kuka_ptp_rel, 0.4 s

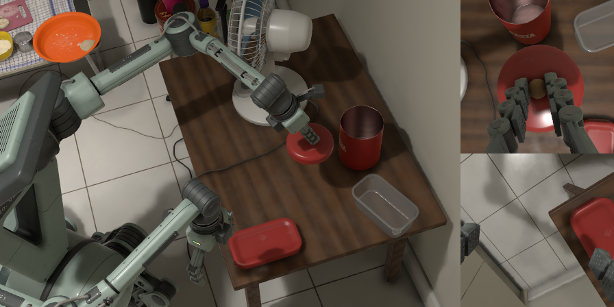R joints 100 3 -81 73 -83 102 -108, 547 95 191, 0 0 -100, 0 100 0, 116. L joints 105 62 -88 90 72 -103 -98, 601 459 220, 21 36 -91, 86 -51 0, 19. Torso joints 44. Camera 1046 -505 1652, -33 48 -81, 88 47 -8

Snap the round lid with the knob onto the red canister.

R: PTP_REL {A1 -0.03, A2 0.03, A3 -0.01, A4 0.08, A5 -0.02, A6 -0.03, A7 0.04}
L: PTP_REL {A1 -2.46, A2 -9.72, A3 0.10, A4 -25.43, A5 -3.36, A6 7.66, A7 -14.15}
L: GRIP(0.0)
